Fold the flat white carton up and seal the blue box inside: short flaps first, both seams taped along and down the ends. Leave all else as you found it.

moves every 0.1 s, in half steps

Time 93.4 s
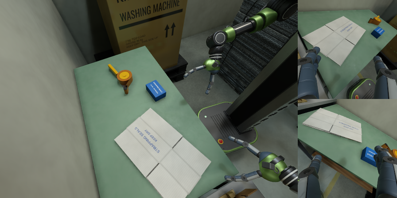C557 R559646368436557448424463553126t500425646i512574647m488574647e660585434 L574646273425557534529481594126t500575645i512426647m488426647e659584301

R501498501 L501498501
E489503
E464510
E434519
E413525
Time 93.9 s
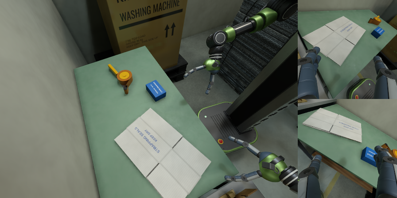C557 R559646368436557448424463553126t500425646i512574647m488574647e660585434 L574646273426557534529481594126t500575645i512426647m488426647e658584301

E414524
E436518
hold
hold
hold
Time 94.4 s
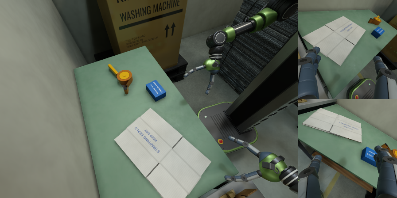C557 R559646368436557448424463553126t500425646i512574647m488574647e660585434 L574646273426557534529481594126t500575645i512426647m488426647e658584301

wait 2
R501500502
hold
Lt500503499i500497499m500497499
Lt500511494i500489494m500489494
Lt500520488i500480488m500480488
Lt500523483i500476484m500476484
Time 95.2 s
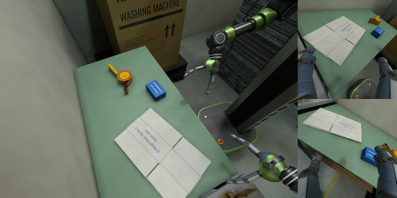C557 R559646368436557448424463553126t500425646i512574647m488574647e660585434 L574646273426557534529481594126t500589638i512413639m488413639e658584301

Lt500518487i500481487m500481487
Lt500510492
hold
hold
R489496503503496505500t500501500i500499500m500499500 L491498503489508503500t500498501i500501501m500501501
R474492505507492511500t500510500i500490500m500490500 L479496506475516507500t500489507i500511506m500511506
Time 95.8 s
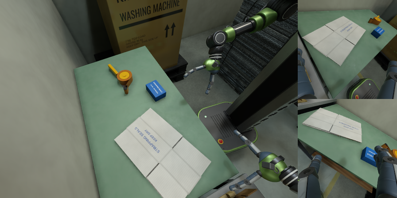C557 R559646368436557448424463553126t500425646i512574647m488574647e660586434 L574646273426557534529481594126t500603627i512398629m488398629e658584301

R456488508512486516500t500512500i500488500m500488500 L462494509459526513500t500488508i500513508m500513508
R443486510517482520500t500511499i500489499m500489499 L450492512449534516500t500489507i500511506m500511506
R431484515520478523500t500510499i500490499m500490499 L445488515442540518500t500489508i500510507m500510507
R421480520524476526500t500511500i500489500m500489500 L443482516440544520500t500488509i500513509m500513509
R415476525525474526500t500512500i500488500m500488500 L442478518440546520500t500489508i500512508m500512508
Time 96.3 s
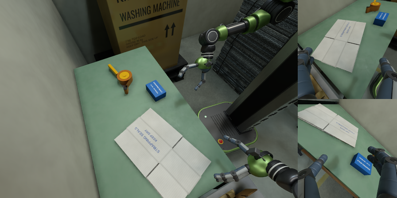C557 R548643369435554446424448539100t500441645i512557646m488557646e651587430 L565645275427561531549514586126t500587638i512413639m488413639e654583302

R416474529527474527500t500512500i500488500m500488500 L442476520442546520500t500487505i500514506m500514506
R417472533528474525500t500512500i500488500m500488500 L443472523444548521500t500492504i500506503m500506503
R418472536530476524500t500512500i500488500m500488500 L444470525444548521500t500484505i500512504m500512504
R419470540531476522500t500512500i500488500m500488500 L446466526446550521500t500498501i500503501m500503501
R422468545530476519500t500512500i500488500m500488500 L446464528446550521500t500491503i500509503m500509503
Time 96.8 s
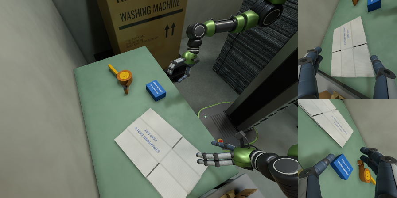C557 R530638375436553444431429512064t500459646i512540647m488540647e637587427 L553640279428563530568553551122t500569647i512429647m488429647e649582304

R425468548531478516500t500512500i500488500m500488500 L447460530446550519500t500505498i500498499m500498499
R428468552529478513500t500512500i500488500m500488500 L447458532446550519500t500496501i500504501m500504501
R431466556529480513500t500512500i500488500m500488500 L448456534446552519500t500491502i500507502m500507502
R434464560530480511500t500512500i500488500m500488500 L450454535447552517500t500503498i500497499m500497499
R437464563531482509500t500512500i500488500m500488500 L453450538447552517500i500495498m500495498
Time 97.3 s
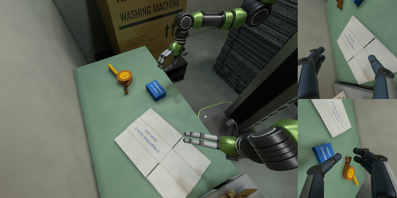C557 R513631387439558446440422483025t500479646i512521647m488521647e623585425 L540631286431565532567574493111t500563649i512435649m488435649e644581307

R441462564529482507500t500503499i500497499m500497499 L455446539447552516500
R444462567528484504500t500512496i500491497m500491497 L454444541445552515500
R449460566528484504500t500503500i500498500m500498500 L456440541445552515500
R456462562524486503500t500510497i500492498m500492498 L458438542445552515500
R465466554522488502500t500499502i500500501m500500501 L465438542448548514500
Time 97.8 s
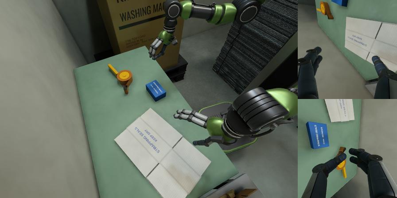C557 R501624401444566451447425460005t500490644i512512646m488512646e610581426 L530620294436571531547567442125t500572645i512429647m488429647e640580312

R474472546516492501500t500504499i500497499m500497499 L470446537455540511500
R481478534515494500500t500511495i500491497m500491497 L479456529464530508500
R490486520t500501500i500499500m500499500 L489472517478520504500
Rt500504498i500496499m500496499 L496486507
R501496502t500492504i500504503m500504503
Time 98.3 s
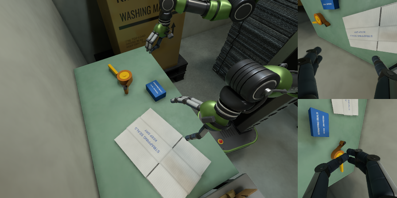C557 R497620408446571455449429451000t500495643i512507645m488507645e604579427 L526612300439575527528552419125t500572645i512429647m488429647e638580315

Rt500493503i500504502m500504502 L502498499499500502500
hold
hold
hold
hold
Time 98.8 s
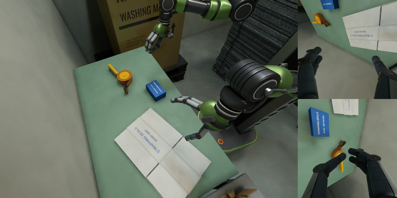C557 R497620408446571455449429451005t500488645i512511647m488511647e604579427 L526612300439574527528552419125t500572645i512429647m488429647e638580315

L504498499
R504498499
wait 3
B500499501
B503495508
L502498501 B509488521
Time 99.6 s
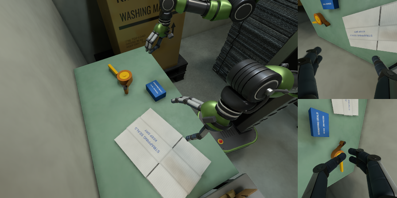C557 R497619407446571455449429450005t500488645i512511647m488511647e604579427 L526612299438574526529552420125t500572645i512429647m488429647e638580315

B516479536
R495502503 B523472549
B528465559
B531461567
B533459572
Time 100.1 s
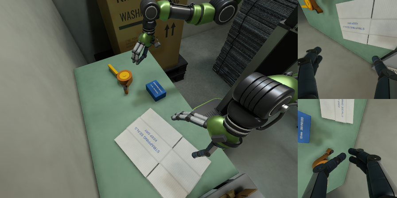C557 R478620383456571445460429442005t500488645i512511647m488511647e579579423 L527612282435574514543552426125t500572645i512429647m488429647e634580320

B534459573
B533461570
B530464565
B525469556
B519475545
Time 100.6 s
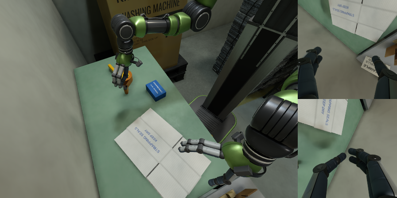C557 R460620346471571436475430433005t500488645i512511647m488511647e549579410 L533612261433574497560552440125t500572645i512429647m488429647e628580324

B513482531
B507490516
hold
hold
hold
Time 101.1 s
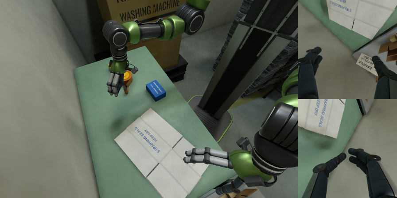C557 R458620338474571434479429432005t500488645i512511647m488511647e543580406 L536611257433574493564552443125t500572645i512429647m488429647e627580325

hold
hold
hold
hold
hold
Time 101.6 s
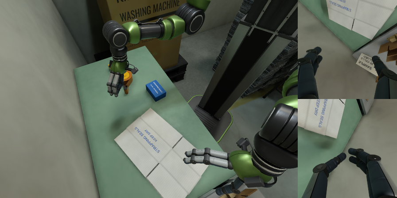C557 R458620337474571434479430432005t500488645i512511647m488511647e543579406 L536612257434574493564552443125t500572645i512429647m488429647e627580325

hold
hold
hold
hold
hold
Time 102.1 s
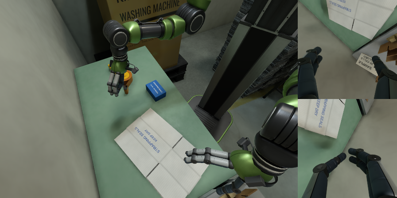C557 R458620338474571434479429432005t500488645i512511647m488511647e543579406 L536612257433574493564552443125t500572645i512429647m488429647e627580325

R501502501 L501502501
R503512503e499512499 L503512503e497512497
R504526501e497526497 L504526501e497526497
R504542501e497542497 L504542501e497542497
R503554500e497550497 L503554500e499550499
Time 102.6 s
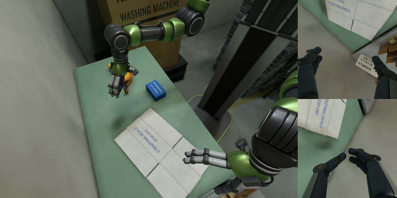C557 R458624338474571434479429432005t500488645i512511647m488511647e543583406 L536616257433574493564552443125t500572645i512429647m488429647e627583325

R500564500e499552499 L501564501e499554499
R501560501e499552499 L501562501e499554499
R501556501e499552499 L501556501e499552499
R504552501e499552499 L503552500e497552497
R504550501e497552497 L504552501e497552497
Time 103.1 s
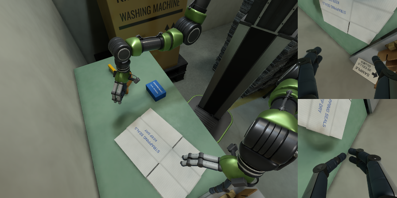C557 R458636338474571434479429432005t500488645i512511647m488511647e543594406 L536628257433574493564552443125t500572645i512429647m488429647e627595325

R503550500e497552497 L503552500e497552497
R501550501e497552497 L501550501e497552497
R501550501e496552499 L501550501e497552497
R501550501e497552497 L501550501e497552497
R501550501e497552497 L501552501e497552497
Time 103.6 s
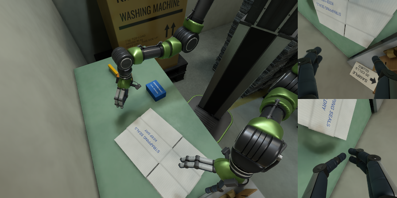C557 R458648338474571434479429432005t500488645i512511647m488511647e543606406 L536640257433574493564552443125t500572645i512429647m488429647e627606325

R503550500e497552497 L503552500e497552497
R503548500e497552497 L503548500e497552497
R503540500e497552497 L503540500e496552496
R501526501e496538499 L501526501e496538496
R501512501
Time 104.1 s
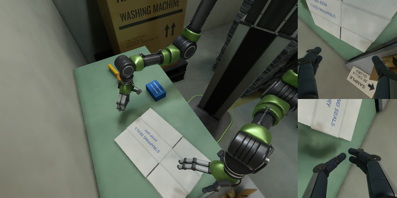C557 R458657338474571434479430432005t500488645i512511647m488511647e543617406 L536649257434574493564552443125t500572645i512429647m488429647e627617325

hold
hold
hold
hold
hold
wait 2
